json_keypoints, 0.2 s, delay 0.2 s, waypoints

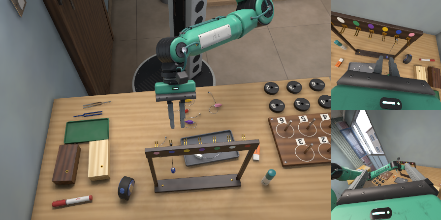R 489 131 1429, -15 99 -7, 97 13 -22, 110. L 541 604 1070, 44 52 -73, 77 -64 1, 18. Camera 819 902 1770, -34 -43 -84, -73 68 -5
{"right": {"points": [507.5, 12.5, 1437.7, 426.3, 122.0, 1443.2, 552.0, 139.5, 1415.1]}, "left": {"points": [487.3, 541.6, 1157.5, 555.1, 592.3, 1070.4, 526.1, 616.5, 1070.0]}}

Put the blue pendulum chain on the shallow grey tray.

{"right": {"points": [507.0, 12.7, 1437.7, 425.8, 122.3, 1443.2, 551.5, 139.7, 1415.2]}, "left": {"points": [511.4, 543.2, 1180.0, 580.7, 595.2, 1094.9, 551.6, 619.4, 1094.4]}}
